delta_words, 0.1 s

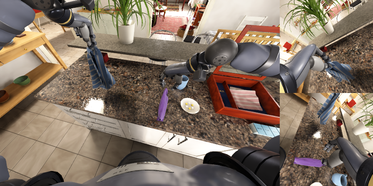R 137 334 307, 0 100 0, -81 0 58, 30, tips 15 24 124, 24 69 125, 6 69 125, -10 41 66, -21 39 59. L -207 194 422, 1 99 13, -3 13 -99, 0, tips 13 -34 125, 23 -46 124, 8 -50 126, -10 -43 56, -22 -42 51. Base. Head -6 52. Camera 547, 0 78 62, 100 0 0

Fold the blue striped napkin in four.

R right 0t500500500i500500500m500500500r500500500l500500500 L right 10 up 2 near 2 cw 1t503481494i498506498m498508496r500500500l500500500 B500500500
